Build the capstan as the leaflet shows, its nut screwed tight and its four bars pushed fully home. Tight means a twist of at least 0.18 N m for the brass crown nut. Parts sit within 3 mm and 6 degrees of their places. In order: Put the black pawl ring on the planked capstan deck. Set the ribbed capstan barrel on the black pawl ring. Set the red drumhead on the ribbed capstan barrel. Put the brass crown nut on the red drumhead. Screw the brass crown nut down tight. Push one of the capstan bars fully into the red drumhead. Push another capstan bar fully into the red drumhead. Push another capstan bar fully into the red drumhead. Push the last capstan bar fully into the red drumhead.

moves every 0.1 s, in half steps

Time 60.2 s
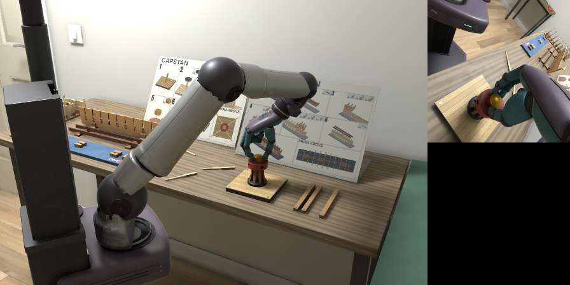C523 R535632531499600500400499509023t515527625i524565626m507566626r490540566l479539559e507560469

Rt500499500i500497500m500495500
Rt500503499m500498499
Rt501511497i499495498m500496498r500501498l500500499
Rt501514496i499494497m499496497r500500497l500500497
R500498498500506498500i499494498r500500497
R498498498500542498500i499493498m500494498r500500497l501500497
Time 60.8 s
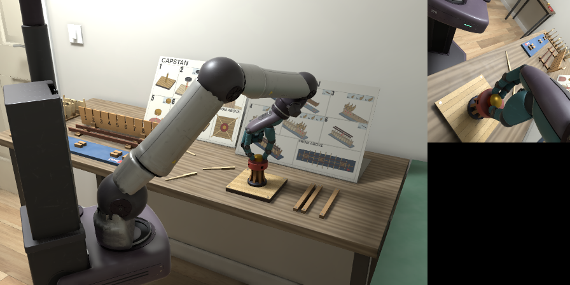C523 R535632531500600500400500509020t515529624i524564625m506564625r490540564l479540557e507560469

R498498498500586500500i499492498r500500497
R498498498500620500500m500495499r500500497l501501498
R498498498500634500500t503513497r500500497l500500498
R498498498500638500500t504515496i499492498m500494498l500500498
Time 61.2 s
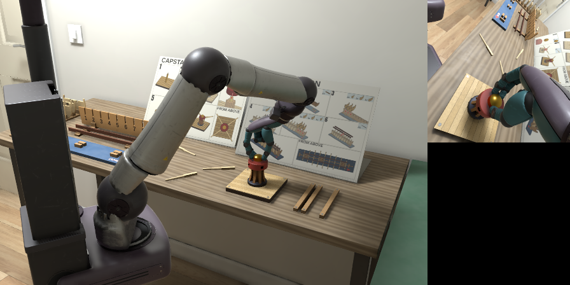C523 R535632531500600499422500563020t514529624i524564625m506563625r490540560l479540554e497552462

R498498498502640500500t504517495i498491497m500493497r500501497l500500498
R498498498502640500500t504518495l500501498
R498498498500640498500
R498498498500630498500r499501499l500501499
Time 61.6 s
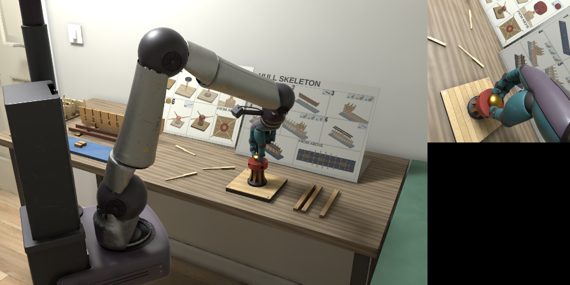C523 R535633531499600499493500600019t514529624i523564625m506563625r490541557l479541552e475542460

R498498498500618498500
R498498498500604498500
R498498498500588498500t504517495i499490497r500501499
R498498498500574498500
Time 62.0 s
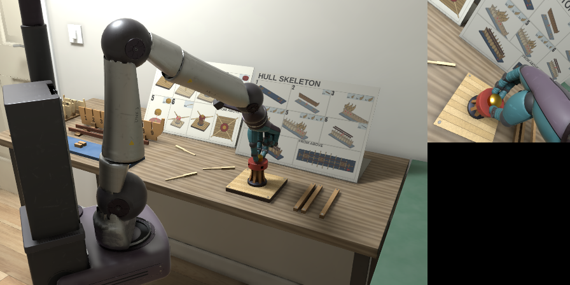C523 R535633531499600499555501583019t514530624i524564625m506563625r490542557l478541551e459539463

R498498498500564498500
R498498500500560498500
R498498500500560500500
R498498500500562500500
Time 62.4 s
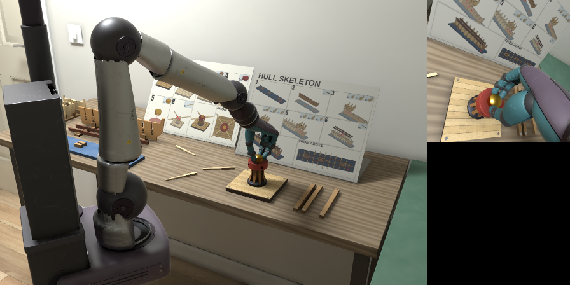C523 R535633531500600500582501558019t514530624i524564625m506563625r490542556l478541551e454539463

R498498500500564500500
R498498500500564498500
R498498500500568498500
R498498500500586498500e530504531
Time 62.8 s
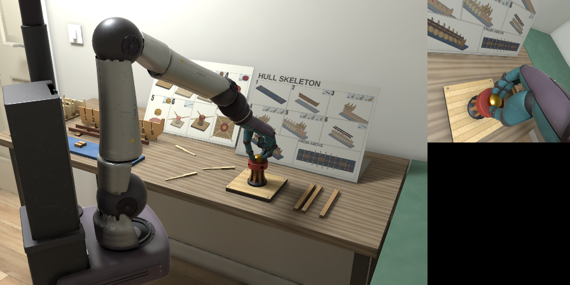C523 R535633531500600500597500523019t514530624i524564625m506563625r490542556l478541551e456539465

R500498500500604500500
R500498500498622500500
R500498498498632500500
R500498498498638500500
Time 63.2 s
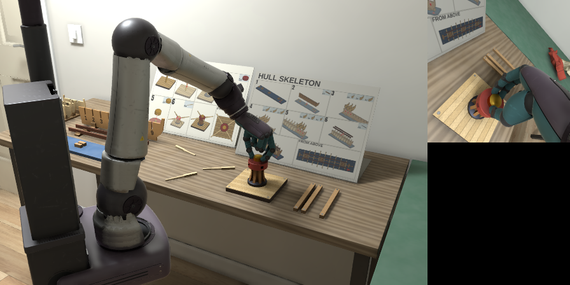C523 R535633531500600501591501458019t514529624i524564625m506563625r490542556l478541551e465540474

R500498498498640500500
R500498498498640500500
R500498498498640502500t505518495r500501499
R500498498500640502500
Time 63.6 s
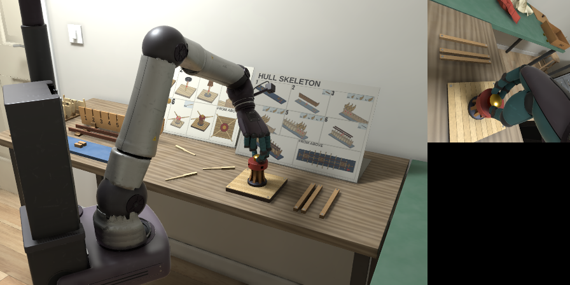C523 R535633531501600500541500409019t514529624i524563625m506563625r490542556l478541551e477547489

R500498498500634502500
R500496498500598502500
R500496498500554502500
hold
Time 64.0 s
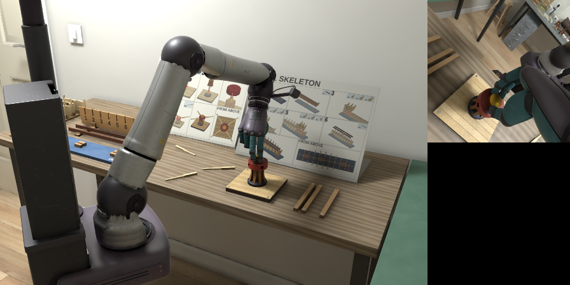C523 R535633531501600499469500405019t514529624i524564625m506563625r490543556l478541551e485553496

hold
Rt506517495i498489497
Rt505514496i498491498m500494498
R499498496500496502500t502505499i499497499m500498499
